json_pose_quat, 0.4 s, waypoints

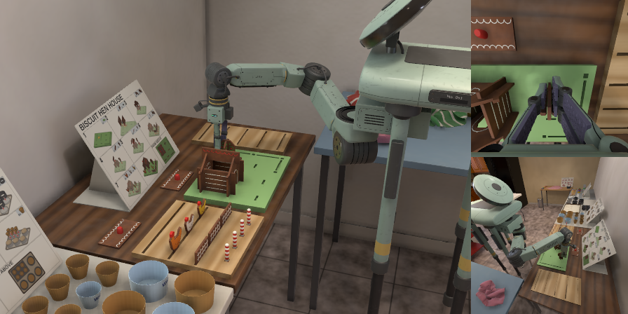R 686 -53 85, 0 0 -100, 3 -100 0, 10. Base. Camera 57 1610 926, 29 -85 -45, -95 -33 1
{"arm": {"position": [0.686, -0.053, 0.085], "rotation": [0.001, -1.000, -0.013, 0.001], "gripper": 0.010}, "base": [0.000, 0.000, 0.000]}

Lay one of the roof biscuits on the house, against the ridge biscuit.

{"arm": {"position": [0.686, -0.053, 0.125], "rotation": [0.002, -1.000, -0.014, -0.003], "gripper": 0.036}}
